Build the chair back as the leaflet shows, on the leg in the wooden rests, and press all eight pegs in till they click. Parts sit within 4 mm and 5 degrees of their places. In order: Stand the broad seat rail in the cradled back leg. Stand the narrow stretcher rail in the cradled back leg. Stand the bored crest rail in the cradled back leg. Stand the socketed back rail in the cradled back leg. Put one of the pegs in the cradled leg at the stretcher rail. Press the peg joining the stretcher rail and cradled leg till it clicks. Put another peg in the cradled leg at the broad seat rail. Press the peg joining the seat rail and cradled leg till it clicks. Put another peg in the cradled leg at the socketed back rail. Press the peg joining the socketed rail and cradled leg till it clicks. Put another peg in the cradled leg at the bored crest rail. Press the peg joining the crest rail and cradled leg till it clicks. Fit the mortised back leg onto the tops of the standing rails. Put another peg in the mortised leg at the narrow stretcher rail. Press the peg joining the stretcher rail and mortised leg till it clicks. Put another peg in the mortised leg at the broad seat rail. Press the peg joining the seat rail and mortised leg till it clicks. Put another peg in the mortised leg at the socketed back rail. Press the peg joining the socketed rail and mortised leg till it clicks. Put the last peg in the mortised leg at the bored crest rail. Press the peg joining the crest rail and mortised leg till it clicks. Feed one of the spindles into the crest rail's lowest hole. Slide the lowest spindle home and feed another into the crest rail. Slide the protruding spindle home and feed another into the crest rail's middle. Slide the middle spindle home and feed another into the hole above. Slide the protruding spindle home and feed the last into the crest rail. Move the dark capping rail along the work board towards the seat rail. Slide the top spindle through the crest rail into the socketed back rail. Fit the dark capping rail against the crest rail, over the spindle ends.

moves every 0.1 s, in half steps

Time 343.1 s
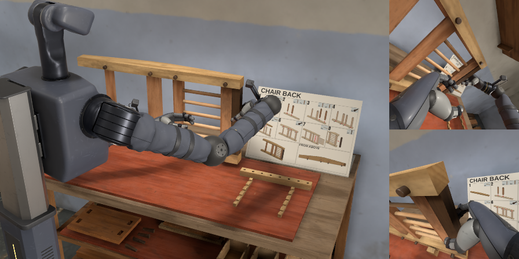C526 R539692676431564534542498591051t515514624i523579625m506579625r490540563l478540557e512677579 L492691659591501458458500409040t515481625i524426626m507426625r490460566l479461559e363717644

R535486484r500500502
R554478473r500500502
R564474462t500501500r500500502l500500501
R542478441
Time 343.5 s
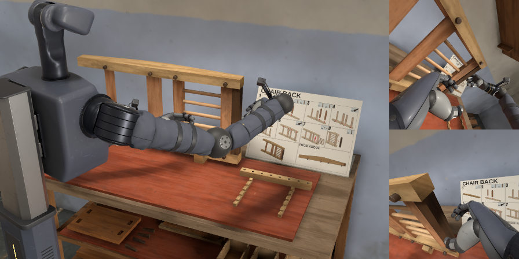C526 R550688670431564534542498590050t515514624i523579625m506579625r490540565l478540558e516669580 L492691659591501458458500409040t515481625i524426626m507426625r490460566l479461559e363716644

R512482420
R490488416l501499501
R481490424
R481496446
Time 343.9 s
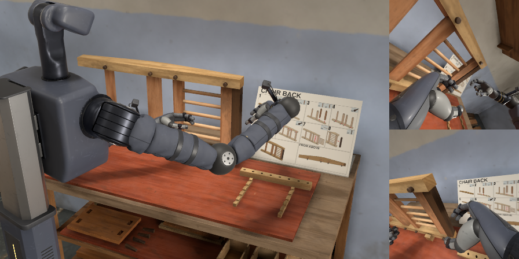C526 R550685653431564534543498590050t515514624i523579625m506579625r490540566l479539560e517678564 L492691659591501458458500409040t515481625i524426626m507426625r490460566l479461559e363716645

R487498466
R493498483
hold
hold
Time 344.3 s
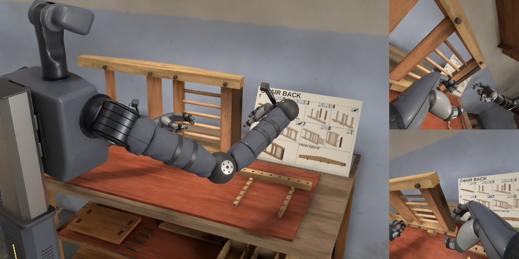C526 R548684648431564534543498590050t515514624i523579625m506579625r490540566l479539560e516681559 L492691659591501458458500409040t515481625i524426626m507426625r490460566l479461559e363716645

hold
hold
hold
hold
